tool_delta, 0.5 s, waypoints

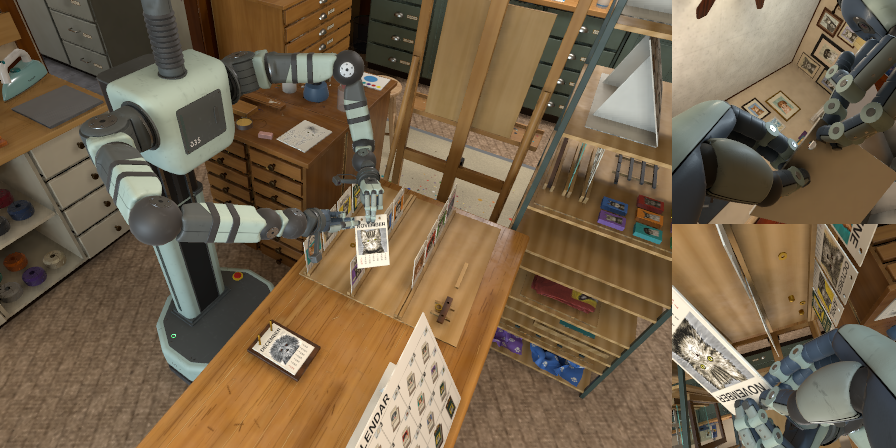R 83 778 787, 98 7 20, -19 67 72, 0, tips 13 36 104, 20 45 105, 5 46 105, -8 30 54. L 122 777 802, 9 64 -77, -8 77 63, 0, tips 13 -33 104, 19 -44 105, 6 -42 105, -9 -36 47. Base. Camera 1048, 3 71 71, 100 -4 0

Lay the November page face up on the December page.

R506500495500500500500t502518492i499492497m500491495r500500500 L505500506500500500501t500501500i500499500m500499500r500500500 B500500500
